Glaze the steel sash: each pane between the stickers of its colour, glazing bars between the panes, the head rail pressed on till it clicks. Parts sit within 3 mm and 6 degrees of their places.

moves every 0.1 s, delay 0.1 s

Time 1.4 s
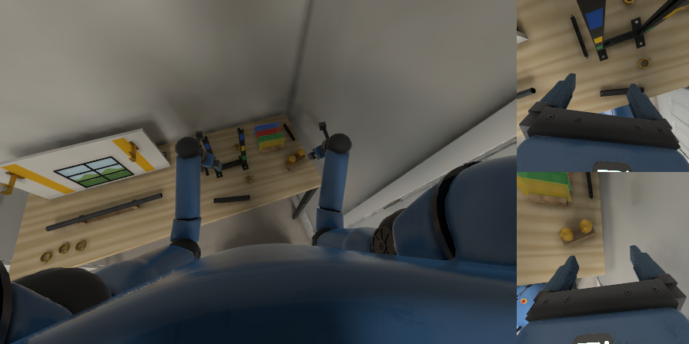C562 R570676373506587550587471539094e554650269 L446677353501596528598504483094e445648262

hold
R495501500500497500500 L493501496501499500500
R488503501499493501500 L481503491503497499500
R481506502498489501500 L469505485504495498500
R475507503497486501500 L459505481506493498500
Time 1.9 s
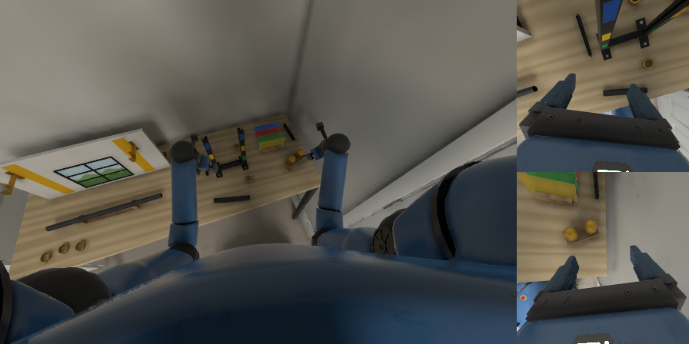C562 R566678374500587549583473548094e553650270 L438678350501595531599503487094e443650256

R471508503496484502500 L454506479507492499500
R471508503496484502460 L454507479506492499500
R472508503497483501460 L455507479506492499500
R473509503496483501460 L454507479506492499500
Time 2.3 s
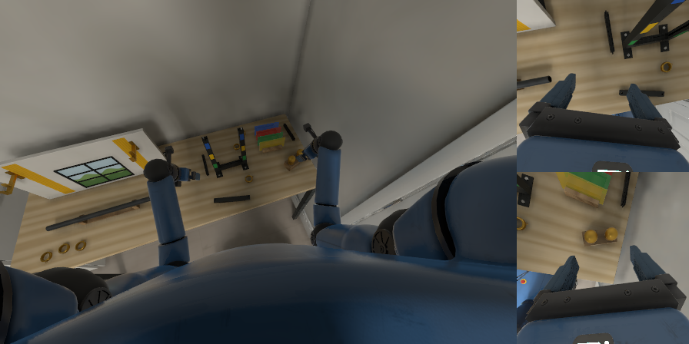C562 R553682375487590542569477569092e553650274 L418681340499591541600501500094e443651244

R473508503496484501460 L455506479506493500500
R472508503496484501460 L456506480506493500500
R472508502496484500467 L463506483504494500500
R473508502496484500500 L473504487503495500500
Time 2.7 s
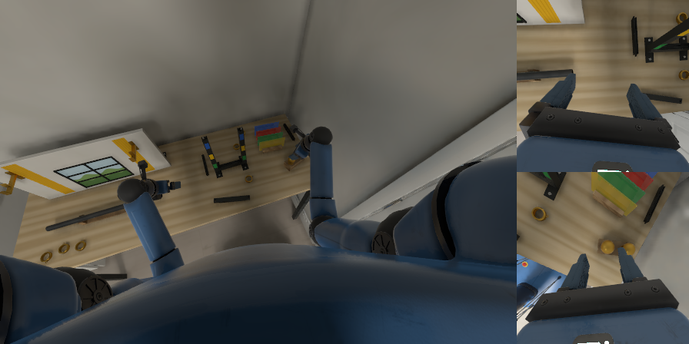C562 R540686377477592531549483585054e552648280 L399684332495588548600500510094e444652239

R474508503496483500500 L485502493
R474509502495483499500 L495501497
R474508502495484499500 L500500500500500501500
R475507502496485499500
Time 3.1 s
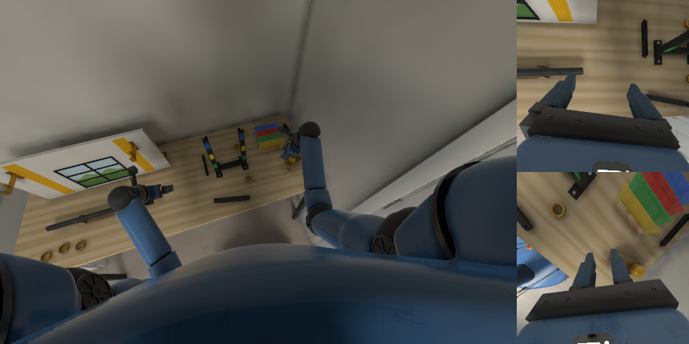C562 R528690378472594518526489596030e549645288 L395685330494587549599500512094e445652238

R480506501497488499500
R486504500498491499500
R492502500499495499500
R497501500500498500500
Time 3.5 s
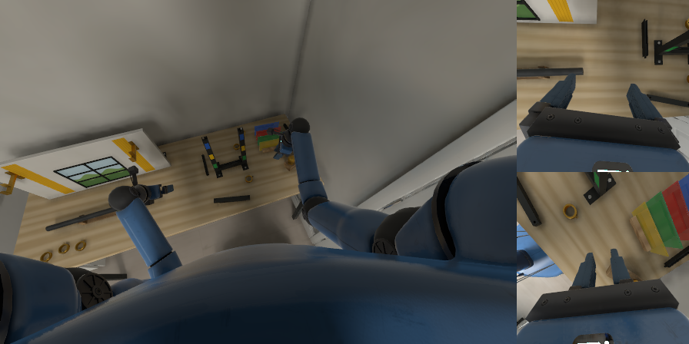C562 R522692378472595511511492599030e547643293 L395685330494587549599500512094e445652238

hold
hold
hold
B502499500
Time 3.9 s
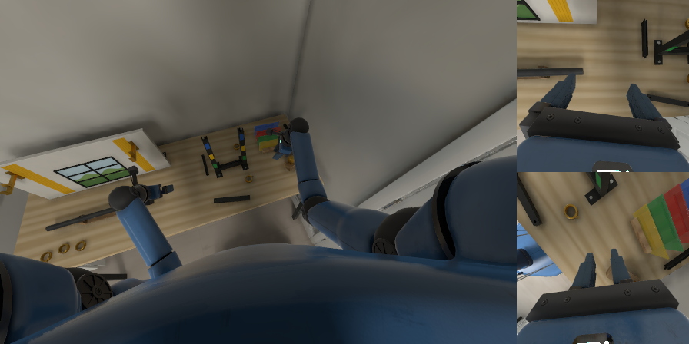C562 R522692378471595511511492599030e547643293 L395685330494587549599500512094e445652238

B507497501
B513495501
B519493501
B525491502
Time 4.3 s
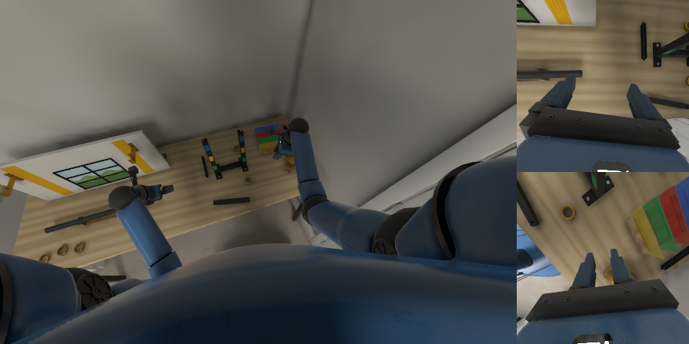C561 R522691379471595511511492599030e547643294 L395684330494587550599500512094e445652239

B529489503
B532488503
B533487502
B534487502
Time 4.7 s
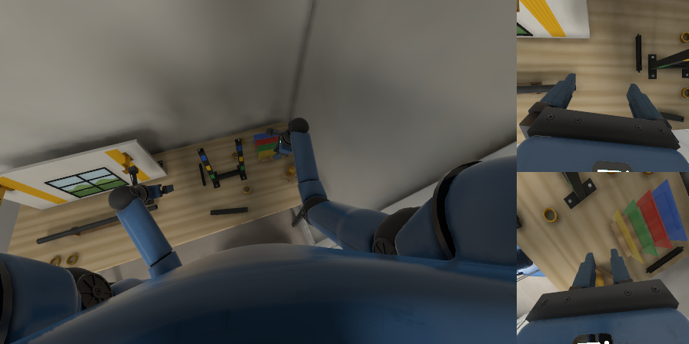C562 R522692378471595511511492599030e547643293 L395685330494587549599500512094e445652238

B533487503
B531488503
B527490502
B523492502
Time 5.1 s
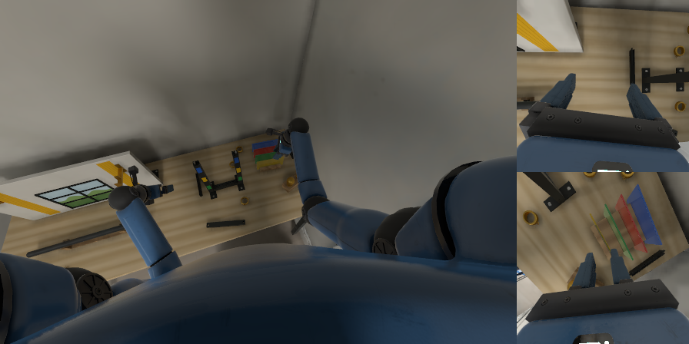C562 R522692378471595511511492599030e547643292 L395685329494587549599500512094e444652237

L499499498 B518493502
B512495501
hold
hold
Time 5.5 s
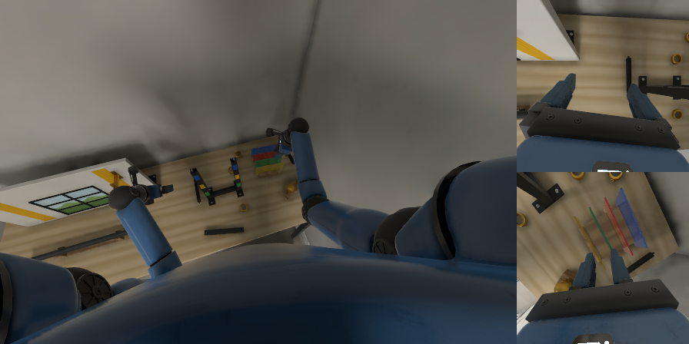C562 R522692378471595511511492599030e547643292 L395685329494587549599500512094e444652237

hold
hold
hold
hold
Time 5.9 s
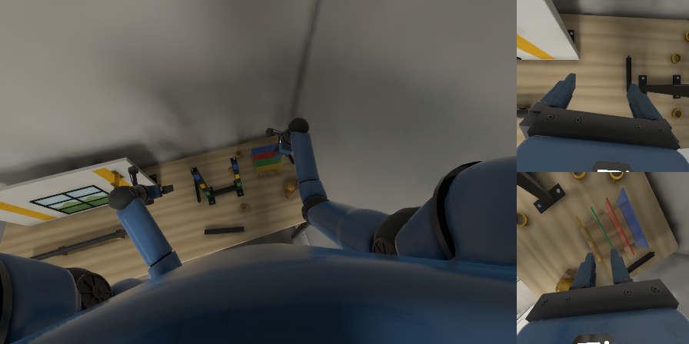C562 R522692379471595511511492599030e547643293 L395685330494587550599500512094e445652239

hold
hold
hold
hold
